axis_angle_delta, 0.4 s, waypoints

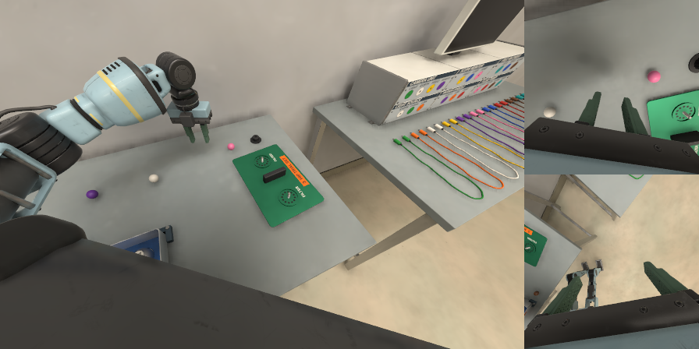R 410 -402 1151, 0 0 -100, 0 -100 0, 110. L 592 337 908, 0 0 -100, 24 -97 0, 38. Base. Camera 194 19 1289, 61 15 -78, 25 -97 0

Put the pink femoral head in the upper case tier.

right position: 0.0 0.0 0.0; rotation: 0.95 0.26 0.14 0.1
left position: 6.5 -7.1 -0.8; rotation: -0.71 -0.28 -0.65 0.7
base: -0.1 0.0 0.0
